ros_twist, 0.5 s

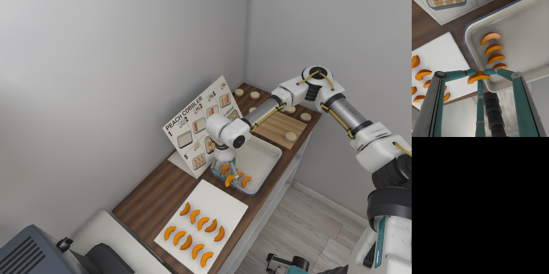R 519 -157 90, -15 3 -99, -86 -49 12, 25, tips 0 -19 199, 15 8 199, -17 10 200. Base. Camera 301 316 989, 36 -53 -77, -87 -48 -7

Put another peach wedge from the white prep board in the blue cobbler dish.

twist: {linear: {x: -0.105, y: -0.079, z: -0.060}, angular: {x: 0.03, y: 0.17, z: 0.04}}
gripper: {position: 0.010}
thumb: {thumb_x: 0.000, thumb_y: 0.000, thumb_z: 0.000}
index: {index_x: 0.000, index_y: 0.003, index_z: -0.001}
middle: {middle_x: 0.000, middle_y: 0.000, middle_z: 0.000}
cmd_vel: {linear: {x: 0.000, y: 0.000}, angular: {z: 0.000}}
